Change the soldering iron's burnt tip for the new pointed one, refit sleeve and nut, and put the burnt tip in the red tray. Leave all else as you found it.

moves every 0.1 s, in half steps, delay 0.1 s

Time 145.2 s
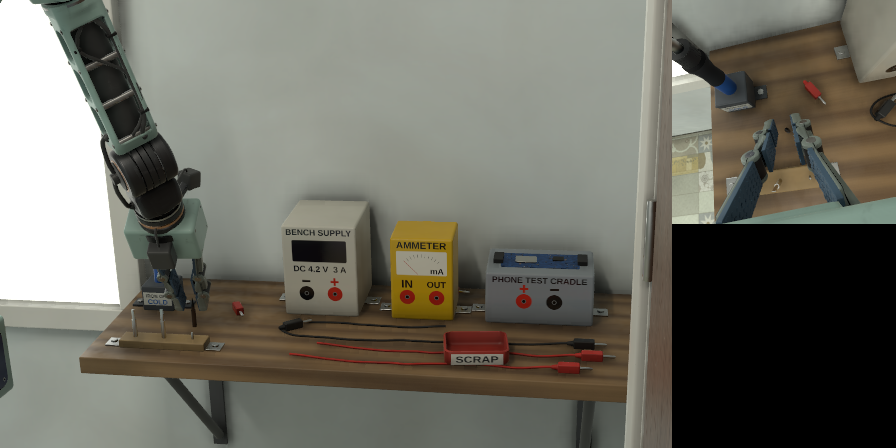C519 R440656620506585552599501487022e412516554

hold
hold
R501500499499500499478
hold
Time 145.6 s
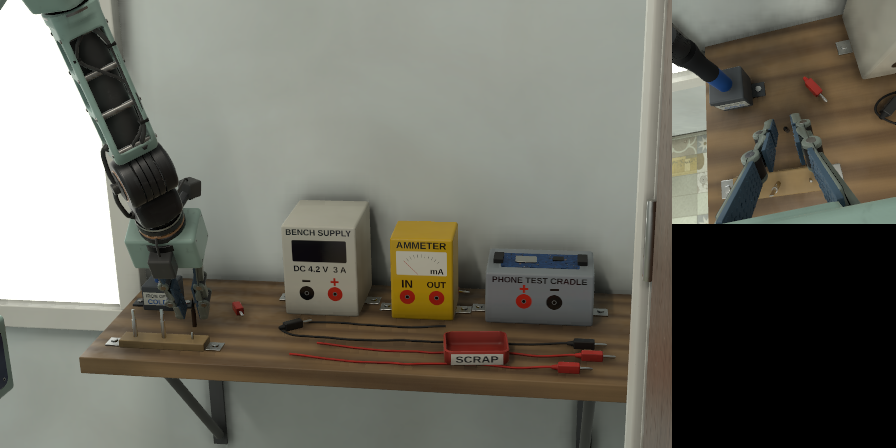C519 R440658620507585552599500487022e411519557

hold
hold
hold
hold
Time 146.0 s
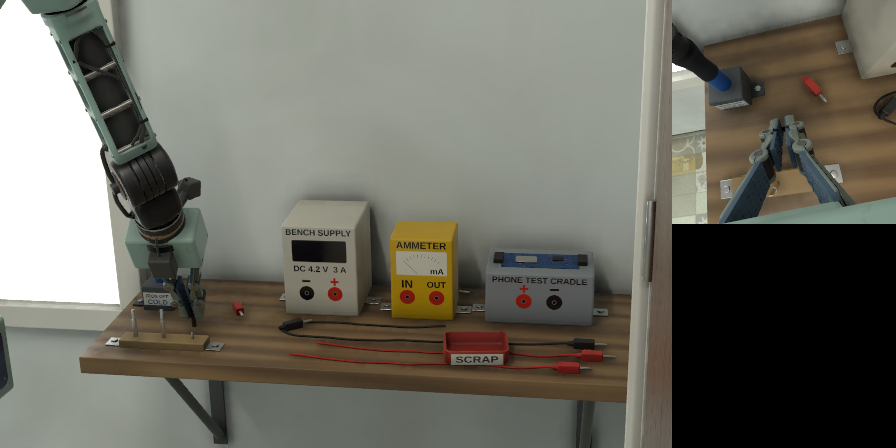C519 R440658620507586551599500487006e411519557

hold
hold
R500472500
R501444499
R514430492503502500500
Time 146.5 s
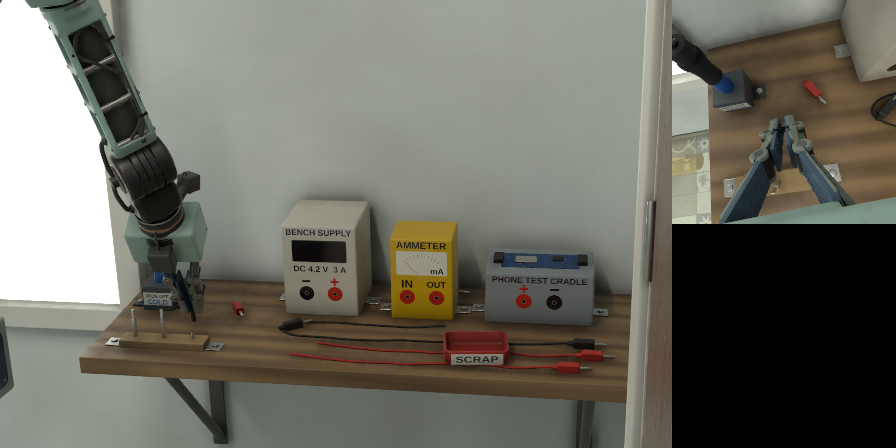C519 R440654621507585552599499487006e411517556

R534434484504506499500
R560456476509514497500
R584480466513520496500
R596496464514522495500
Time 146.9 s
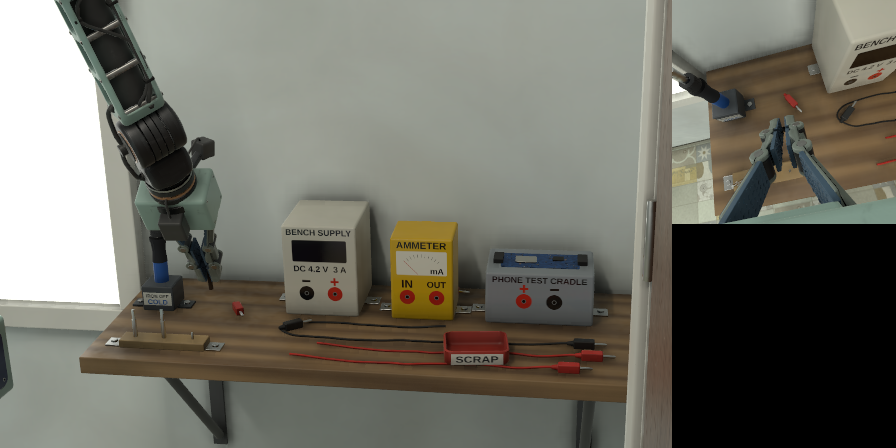C519 R449642616512583555598499479006e413508546

R598500461513524493500
R597500460513524493500
R596502461513522493500e528520506
R596502461513522493500
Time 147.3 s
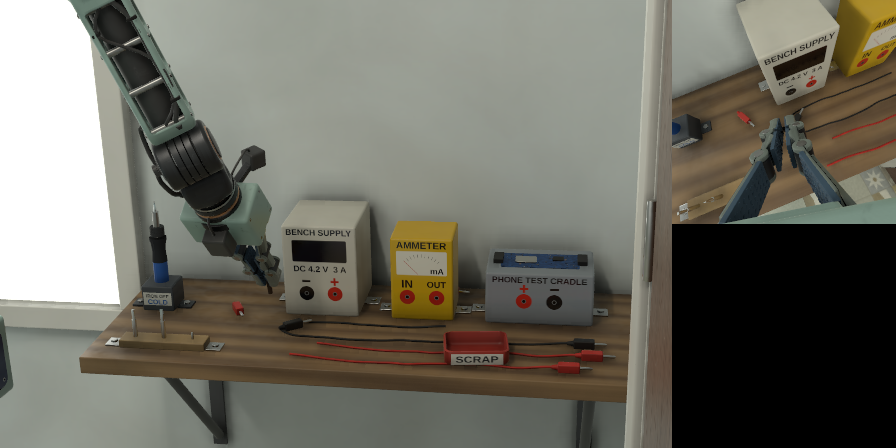C519 R471642608526576560593498463006e416511548

R598502458513524493500
R597500460513524493500
R594500462513522493500
R593502461513522493500
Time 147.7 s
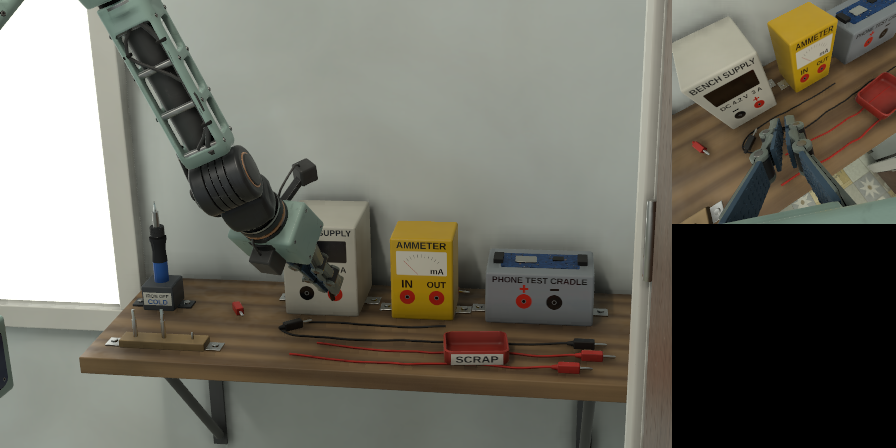C519 R492643599539569561585498447006e424516549

R586502465511520495500
R570500472509516495500
R550500477507512496500
R527500488504508499500
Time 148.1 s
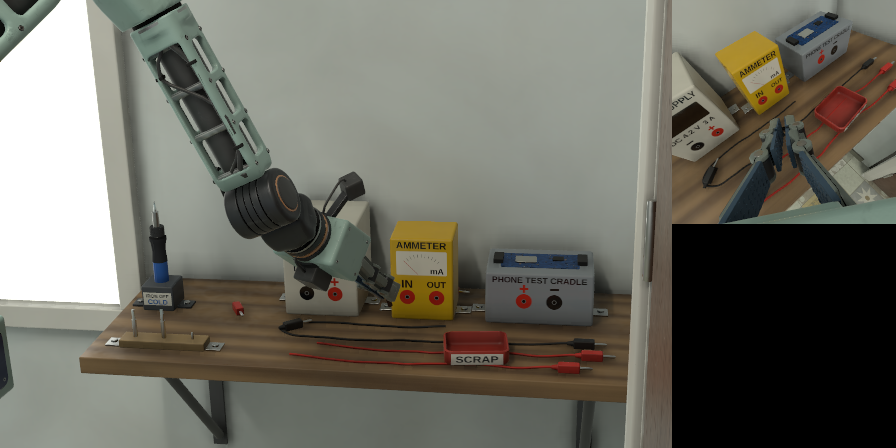C519 R510643592550562560577500436006e432522548

hold
hold
hold
R526500498
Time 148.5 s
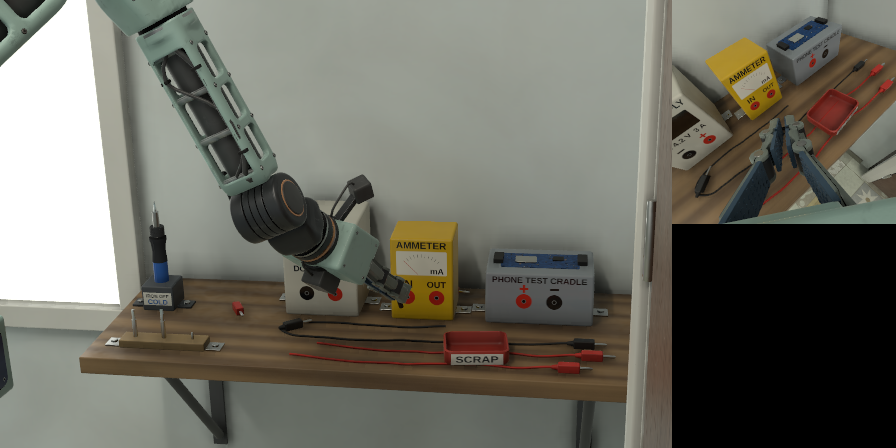C519 R512643591552561560575501434006e433524548

R551502495
R569504492499498499500
R578504489
R582506490
